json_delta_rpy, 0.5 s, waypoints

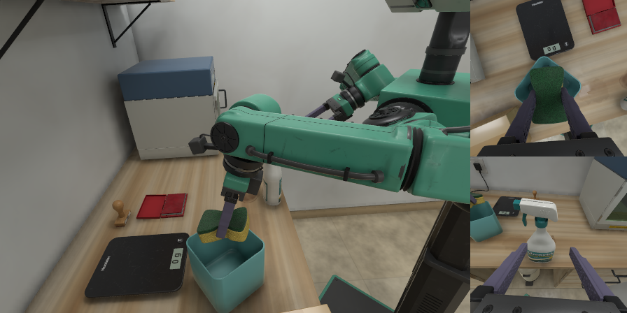R 314 86 228, 62 54 -58, 66 -75 0, 80. L 268 465 178, 24 15 -96, 54 -84 0, 44. Camera -11 706 536, 61 -62 -50, -73 -68 -6

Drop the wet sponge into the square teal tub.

{"right": {"position": {"x": 0.2, "y": -0.2, "z": 0.0}}, "left": {"position": {"x": -0.7, "y": 1.5, "z": -2.2}, "rotation": {"roll": 0.3, "pitch": 0.0, "yaw": 0.6}, "grip": 0.52}}
